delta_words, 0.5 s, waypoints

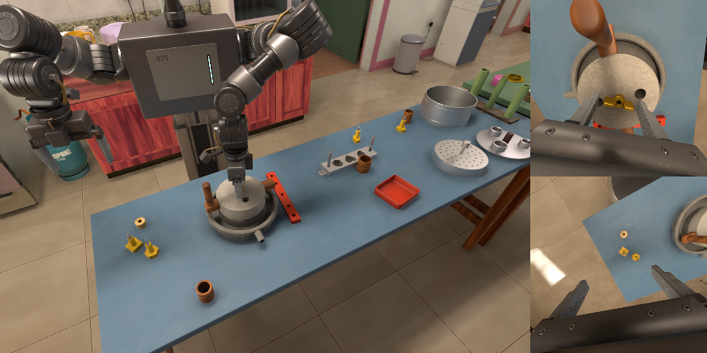R -445 438 533, 0 100 0, 97 0 26, 110. L -93 629 637, 0 100 0, -3 0 100, 65. Base. Camera 762, -2 68 73, 100 2 0

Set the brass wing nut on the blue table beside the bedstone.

R right 0 L right 0 close 40 B500500500
